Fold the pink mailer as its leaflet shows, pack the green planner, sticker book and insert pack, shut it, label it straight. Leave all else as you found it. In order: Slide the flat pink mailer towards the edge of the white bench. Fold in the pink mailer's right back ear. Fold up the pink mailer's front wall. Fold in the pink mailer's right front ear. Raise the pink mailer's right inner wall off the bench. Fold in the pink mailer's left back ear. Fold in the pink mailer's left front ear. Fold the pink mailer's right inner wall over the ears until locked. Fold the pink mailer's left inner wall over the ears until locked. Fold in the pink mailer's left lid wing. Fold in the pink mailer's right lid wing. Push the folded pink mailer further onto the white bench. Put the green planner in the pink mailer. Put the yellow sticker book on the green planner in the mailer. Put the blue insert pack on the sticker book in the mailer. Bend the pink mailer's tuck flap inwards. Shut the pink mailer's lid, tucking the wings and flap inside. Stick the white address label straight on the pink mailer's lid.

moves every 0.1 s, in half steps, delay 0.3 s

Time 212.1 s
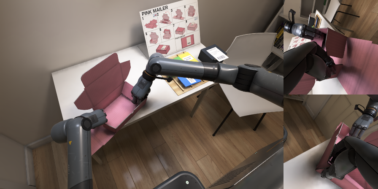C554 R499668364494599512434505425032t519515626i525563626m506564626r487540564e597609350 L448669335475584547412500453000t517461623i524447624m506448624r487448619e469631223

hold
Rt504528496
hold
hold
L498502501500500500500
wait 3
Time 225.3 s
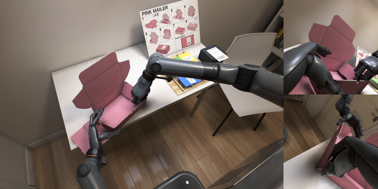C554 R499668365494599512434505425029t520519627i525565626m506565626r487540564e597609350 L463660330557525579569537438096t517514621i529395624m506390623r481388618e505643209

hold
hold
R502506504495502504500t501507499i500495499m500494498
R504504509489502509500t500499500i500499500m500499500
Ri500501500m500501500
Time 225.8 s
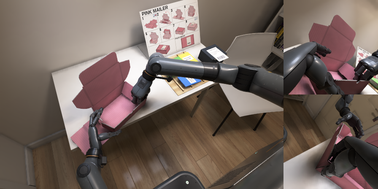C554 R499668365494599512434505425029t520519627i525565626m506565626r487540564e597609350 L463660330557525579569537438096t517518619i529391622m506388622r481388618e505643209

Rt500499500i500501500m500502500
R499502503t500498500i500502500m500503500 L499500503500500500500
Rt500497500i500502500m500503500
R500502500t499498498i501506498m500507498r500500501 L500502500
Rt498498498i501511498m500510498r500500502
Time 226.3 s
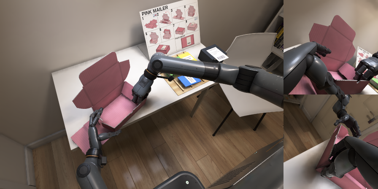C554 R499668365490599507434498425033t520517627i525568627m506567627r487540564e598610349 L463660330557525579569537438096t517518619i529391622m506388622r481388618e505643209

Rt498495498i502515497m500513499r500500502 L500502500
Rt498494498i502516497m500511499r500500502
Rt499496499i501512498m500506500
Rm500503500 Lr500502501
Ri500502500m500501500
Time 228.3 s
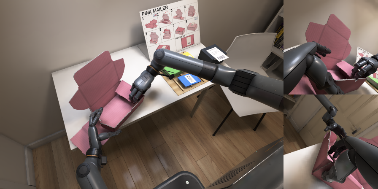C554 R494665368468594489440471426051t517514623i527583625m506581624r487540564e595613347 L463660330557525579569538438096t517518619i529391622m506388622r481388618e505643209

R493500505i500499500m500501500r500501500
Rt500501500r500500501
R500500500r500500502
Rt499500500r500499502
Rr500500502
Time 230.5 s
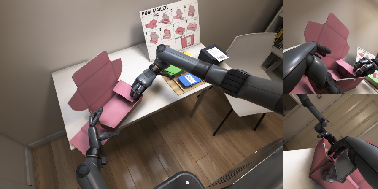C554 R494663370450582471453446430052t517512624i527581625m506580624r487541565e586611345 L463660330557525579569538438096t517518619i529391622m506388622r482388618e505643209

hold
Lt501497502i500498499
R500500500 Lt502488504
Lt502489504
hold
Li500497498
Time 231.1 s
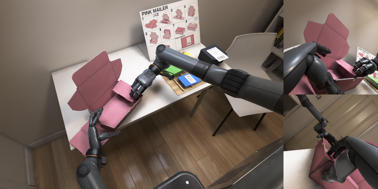C554 R494663370450581470453446431052t517512624i527581625m506580624r487541565e585611345 L463660330557525579569538438096t517517620i529391622m506388622r481388618e505643209

hold
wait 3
Lt501489500
Lt501487501
Lt502487500
Lt502486499
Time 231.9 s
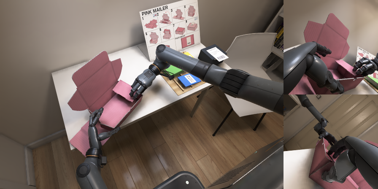C554 R494663370450581470453446431052t517512624i527581625m506580624r487541565e586611345 L463660330557525579569538438096t519506624i529392623m506388622r481388618e505643209

Lt502485498
Lt502483497
Lt502486497
Rt500501500 Lt501492499
Lt500501501
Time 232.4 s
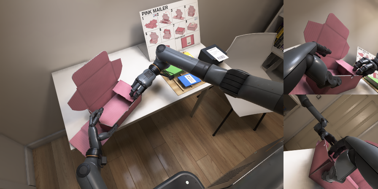C554 R494663370450581470453446431052t517512624i527581625m506580624r487541565e586611345 L463660330557525579569538438080t521487623i529392623m506388622r481388618e505643209

hold
hold
Lt498515501i500499500
Lt499511501
Lt499506501
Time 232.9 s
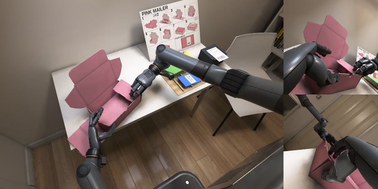C554 R493663370450581470453446431052t517512624i527581625m506580624r487541565e585611345 L463660330557525579569537438073t522480623i529392623m506388622r482388618e505643209

Lt500499500
Lt501495500
Lt499510500
hold
Lt498516499
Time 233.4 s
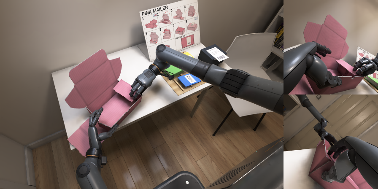C554 R494663370450581470453446431052t517512624i527581625m506580624r487541565e586611345 L463660330557525579569537438084t521490624i529392623m506388622r482388618e505643209

Lt498516498
Lt498515497
Lt498515495
Lt498517493
Lt498514493
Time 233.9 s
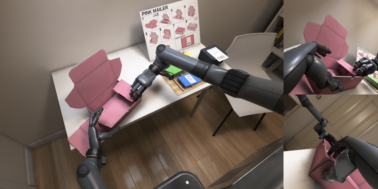C554 R494663370450581470453446431052t517512624i527581625m506580624r487541565e586611345 L463660330557525579569537438096t519506623i529392623m506388622r482388618e505643209

hold
hold
hold
hold
hold
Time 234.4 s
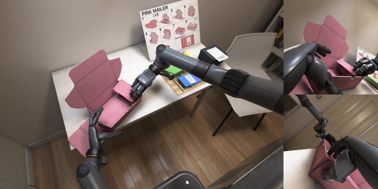C554 R494663370450581470453446431052t517512624i527581625m506580624r487541565e586611345 L463660330557525579569537438096t516526616i529392623m506388622r482388618e505643209

L502500499
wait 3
L500494500499498498500
L499488503499496498500
L498484505499496498500
L492482508499494498500
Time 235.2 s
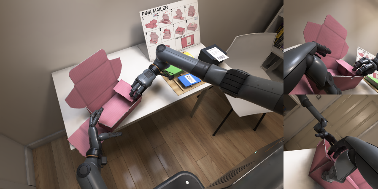C554 R494663370450581470453446431052t517512624i527581625m506580624r487541565e586611345 L463660330557525579569537438096t516529614i529392623m506388622r482389618e506643209

L481488511
R500500500 L471494515
L468500516
L470504515
L481506511
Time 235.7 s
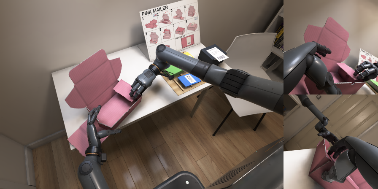C554 R494663370450581470453446431052t517512624i527581625m506580624r487541565e586611345 L461657332554524581572536441096t516529614i529392623m506388622r482389618e504643209

L491510504
L498514501t500499500
L502516499
L504516498
L506516498t499504498r500503501
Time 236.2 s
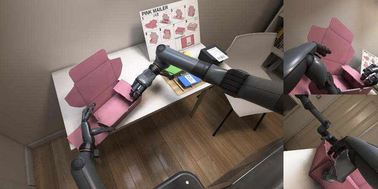C554 R493663370450581470453446431052t517512624i527581625m506580624r487541565e586611345 L455658335554524581572536441096t516529614i529392623m506388622r482389618e500644214

L507516495
L507518495t500502499r500503501
L505518496
L503516497
Ri500501500
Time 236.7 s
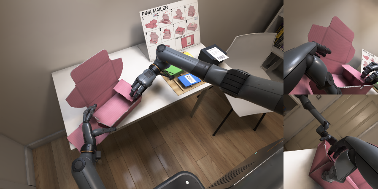C554 R494663370450581470453446431052t517512624i527581625m506580624r487541565e586611345 L456659334553524581572538441096t516528615i529392623m506388622r481387617e502644214

L500514500
hold
hold
Ri500499500
hold
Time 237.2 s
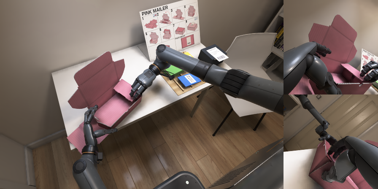C554 R494663370450581470453446431052t517512624i527582625m506580624r487541565e586611345 L457660334553524581572539442096t516528615i529392623m506388622r481387617e503644214

Lt501495503
Lt502485507
Lt502482508
Lt502483506
Lt502484504
Lt502486503
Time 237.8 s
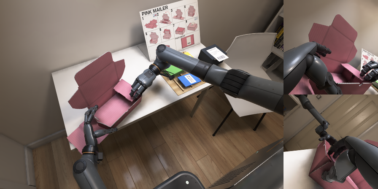C554 R494663370450581470453446431052t517512624i527582625m506580624r487541565e586611345 L457660334553524581572539442096t517523618i529392623m506388622r481387617e503644214

Lt501491502
Lt500496501
Lt499500500
Lt499503499
hold
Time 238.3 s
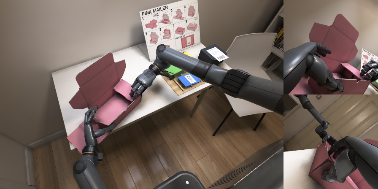C554 R494663370450581470453446431052t517512624i527582625m506580624r487541565e586611345 L457661333553525581572538442096t519503624i529392623m506388622r481387617e503644214

hold
Lt499502500
hold
R500502500 L500510500
R500502496 L502510495t500498501 B503500500
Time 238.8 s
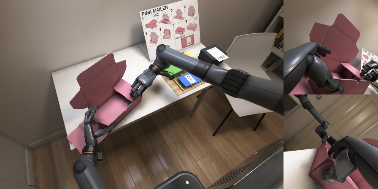C554 R494663370450581470453446431052t517512624i527582625m506580624r487541565e586611345 L457661333553524581572538442096t519506624i529392623m506388622r481387617e503644214

R505502491 L506510489t500495501 B506500500
R508502488 L507508486 B509500500
R510502483 L510508483t500502499 B512500500
R511502480 L513510479t500504498 B513500500
R511502480500500500500e539514498 L512510477 B514500500
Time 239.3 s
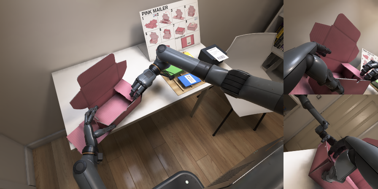C554 R494662370450581470453446431052t517512624i527581625m506580624r487541565e587613346 L457661333553524581572538441096t518508624i529392623m506388622r481387617e503644214

R511500480e536512497 L511510476t500498501 B514500500
R511500480e533512495 L512510477 B513500500
R510502483500500500500 L509510481t501495502 B511500500
R507502486 L508508483t501493502 B509500500
R504500489 L506508489t501493501 B507500500
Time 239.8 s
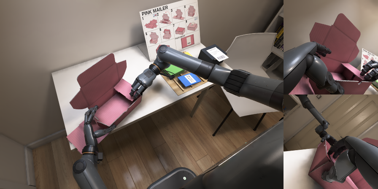C554 R494663370450581471453446431052t517512624i527581625m506580624r487541565e593617351 L457661333553525581572538442096t518510622i529392623m506388622r481387617e504643215

Lt500499499
L499510498
Lt500499499
Lt500503499
R498502501 Lt500505500
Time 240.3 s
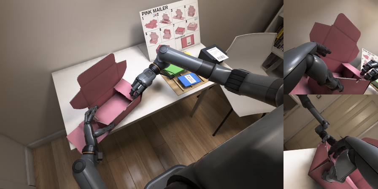C554 R494663370450581470453446431052t517512624i527581625m506580624r487541565e596620354 L457661334553525581572538441096t519502624i529392623m506388622r481387617e505642216

hold
Lt500501500
Lt500496501
Lt501493502
Lt501492502
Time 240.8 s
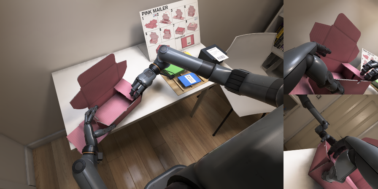C554 R494663370450581470453446431052t517512624i527581625m506580624r487541565e596620354 L457661334553524581572538441096t518509623i529392623m506388622r481387617e505642216

L498502501500500500500
Lt500500499
Lt499505498
L500502500t499504498
R498500501497500503500 L500504500498500496500t499504499
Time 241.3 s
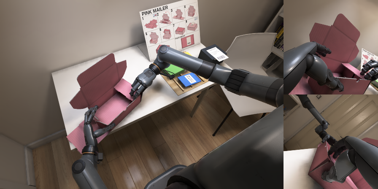C554 R494663370450581470453446431052t517512624i527581625m506580624r487541565e596620354 L457661334553525581571539442096t519502625i529392623m506388622r481387618e505643216

R494500501493498505500 L499508498498500494500e489496490
R493500499493498505500 Lt500500501e486494489
hold
Lt500497501
Lt501494501
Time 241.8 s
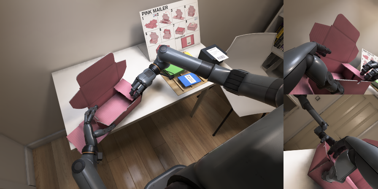C554 R493662370448579468455443432052t517512624i527581625m506580624r487541565e595620353 L457661334553524581572538441096t518508623i529392623m506388622r481387617e504642215

L498500501500500500500t501493501
Lt500496500
Lt500499499
R500500500 L500502500t500502499
hold
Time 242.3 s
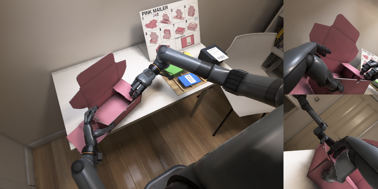C554 R493662370448579467455442432052t517512624i527581625m506580624r487541565e594620353 L456661333553525581571539442096t519503624i529392623m506388622r481387618e503642215

Lt500503501
hold
hold
R496500502495498504500 L502506499498500494500
R494498502492498508500 L502510499495500493500t500497501
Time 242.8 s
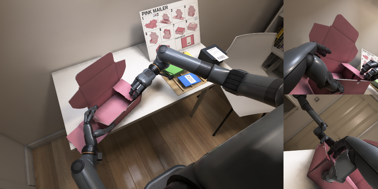C554 R493662370448579467455442432052t517512624i527581625m506580624r487541565e594620353 L456660334553524581571539442096t519507623i529392623m506388622r481387618e503642215

R489498505493498505500 Lt500496501
R485502506
R484502509 L500510500498500494500t501496500
R484502509 Lt500499499
R484502509 Lt500501499
